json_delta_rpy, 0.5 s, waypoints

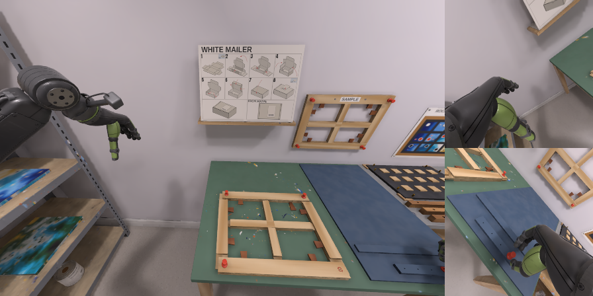R 322 -681 60, 0 0 -100, 94 34 0, 26, tips 15 26 124, 24 67 125, 6 68 125, -10 40 66, -21 39 59. L 502 328 338, 1 0 -100, -100 0 -1, 96, tips 15 12 123, 21 -106 124, 4 -106 125, -13 -107 122, -28 -104 102. Base. Camera 110 2 589, 84 4 -54, 5 -100 0

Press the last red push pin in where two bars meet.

{"right": {"position": {"x": 0.5, "y": 2.0, "z": -1.0}, "rotation": {"roll": -0.2, "pitch": 0.0, "yaw": 0.0}, "grip": 0.28, "thumb": {"thumb_x": 0.0, "thumb_y": 0.1, "thumb_z": 0.0}, "index": {"index_x": -0.3, "index_y": 0.8, "index_z": 0.2}, "middle": {"middle_x": 0.0, "middle_y": 0.5, "middle_z": -0.6}, "ring": {"ring_x": 0.0, "ring_y": 0.0, "ring_z": -0.1}, "little": {"little_x": 0.4, "little_y": 0.1, "little_z": -0.2}}, "left": {"position": {"x": 0.1, "y": 0.4, "z": -0.1}, "rotation": {"roll": -0.1, "pitch": 0.0, "yaw": 0.0}}}
